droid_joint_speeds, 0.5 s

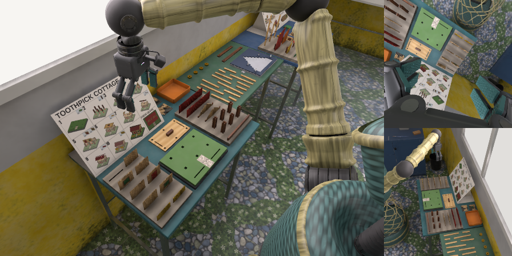R joints 152 35 49 100 -44 -87 45, 659 -175 425, 0 0 -100, 0 100 0, 112. Torso joints 509. Camera 303 286 890, 26 -64 -72, -92 -40 3

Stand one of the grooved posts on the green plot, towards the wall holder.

[0.00, 0.00, 0.00, 0.00, 0.00, 0.00, 0.00, 0.00, 0.000]
